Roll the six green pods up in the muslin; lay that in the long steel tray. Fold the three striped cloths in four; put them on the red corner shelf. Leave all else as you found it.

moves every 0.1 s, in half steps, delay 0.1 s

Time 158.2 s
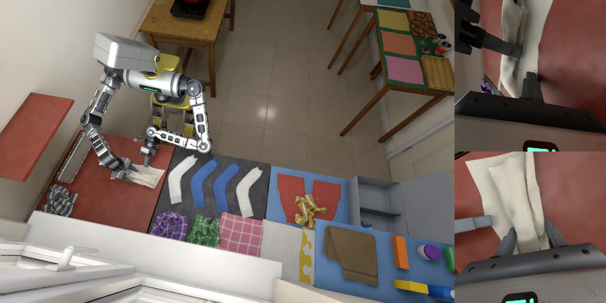C564 R377796351525597493470500405056e323753415 L390796367471566431520575563000e476769389

R498502494
R498502496
hold
hold
hold
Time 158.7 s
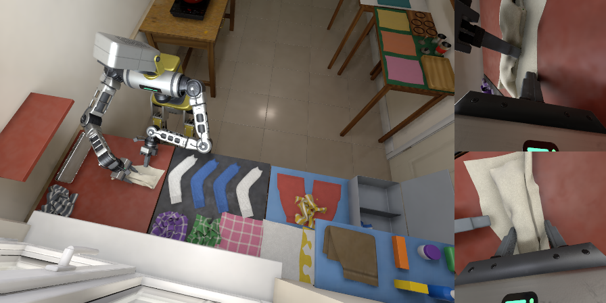C564 R376796351525597492470500405055e323753414 L390796367471566431520575563000e476769389

hold
hold
hold
hold
hold
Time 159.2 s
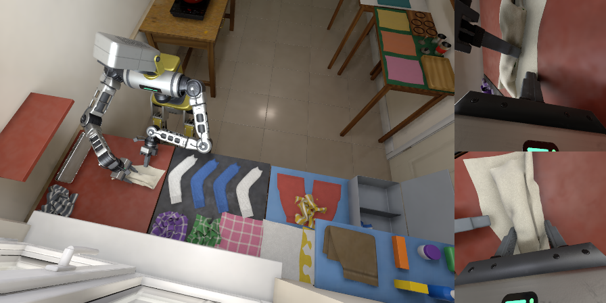C564 R376796351525597492470500405055e323753414 L390796367471566431520575563000e476769389

hold
hold
hold
hold
hold
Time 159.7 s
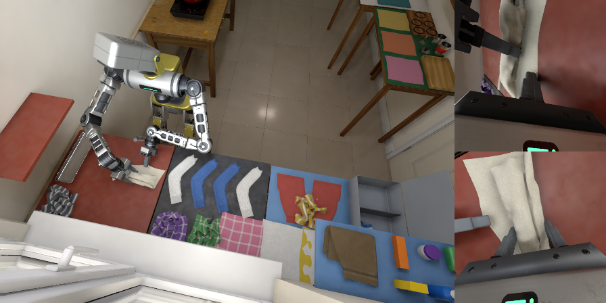C564 R376796351525597492470500405055e323752414 L390796367471566431520575563000e476769389

hold
hold
hold
hold
hold
